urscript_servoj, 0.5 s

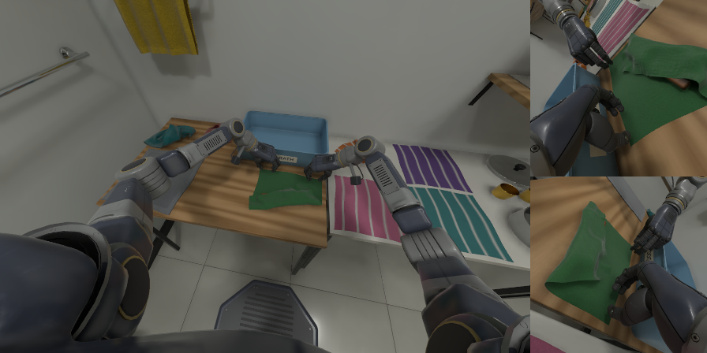R joints 28 54 -56 59 78 -75 -76, 583 -113 37, 14 4 -99, 4 100 5, 26, tips 15 26 124, 24 67 125, 6 67 125, -10 40 66, -22 39 60. L joints 28 67 -80 53 101 -62 -78, 602 93 37, 16 -2 -99, -2 100 -3, 36, tips 15 -22 124, 23 -72 125, 6 -72 125, -10 -40 66, -22 -39 59. Torso joints 504. Base. Head 10 52. Camera 109 13 619, 60 11 -79, 17 -98 0
servoj([0.4924, 0.9427, -0.9735, 1.0284, 1.3608, -1.3155, -1.3320]) # right
rq_move(186) # right
set_thumb([0.015, 0.026, 0.124]) # right
set_index([0.024, 0.067, 0.125]) # right
set_middle([0.006, 0.067, 0.125]) # right
set_ring([-0.010, 0.040, 0.066]) # right
set_little([-0.022, 0.039, 0.060]) # right
servoj([0.4811, 1.1756, -1.4024, 0.9314, 1.7601, -1.0786, -1.3530]) # left
rq_move(161) # left
set_thumb([0.015, -0.022, 0.124]) # left
set_index([0.023, -0.072, 0.125]) # left
set_middle([0.006, -0.072, 0.125]) # left
set_ring([-0.010, -0.040, 0.066]) # left
set_little([-0.022, -0.039, 0.059]) # left
set_torso([0.504])
set_base([0.000, 0.000, 0.0000])
set_head([0.1757, 0.9058])

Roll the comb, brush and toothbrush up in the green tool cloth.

servoj([0.4903, 0.9268, -0.9620, 0.9971, 1.3539, -1.2700, -1.3819]) # right
rq_move(161) # right
set_thumb([0.015, 0.021, 0.124]) # right
set_index([0.024, 0.072, 0.125]) # right
set_middle([0.006, 0.072, 0.125]) # right
servoj([0.4613, 1.1560, -1.3958, 0.8925, 1.7505, -1.0566, -1.3911]) # left
rq_move(160) # left
set_index([0.023, -0.073, 0.125]) # left
set_little([-0.021, -0.039, 0.060]) # left
set_head([0.1781, 0.9038])
